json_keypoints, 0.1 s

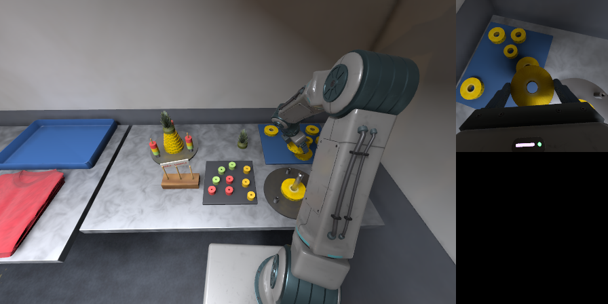R 580 -137 140, 24 -51 -82, -91 -42 0, 89. Base. Camera 2 153 715, 66 3 -75, 4 -100 0
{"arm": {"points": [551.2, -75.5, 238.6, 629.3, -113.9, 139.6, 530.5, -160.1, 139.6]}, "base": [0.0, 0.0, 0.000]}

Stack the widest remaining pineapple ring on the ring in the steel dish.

{"arm": {"points": [505.7, -63.8, 258.5, 573.3, -114.1, 159.5, 477.7, -143.4, 159.5]}}
